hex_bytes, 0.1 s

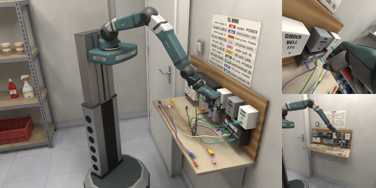R 355 574 1040, 22 97 -7, 66 -20 -73, 6, tips 15 31 125, 16 62 125, 6 44 75. Base. Camera 1664, -1 41 91, 100 3 0

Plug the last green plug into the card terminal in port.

7EB7DB7FA80E782750EEB800800800800800800800800800800800800
